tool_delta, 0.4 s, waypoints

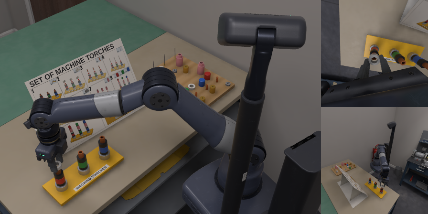R -333 1009 834, -1 100 0, 26 0 97, 31. Base. Camera 1147, 0 67 74, 100 0 0

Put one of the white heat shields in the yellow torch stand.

R500500508500500500469 B500500500
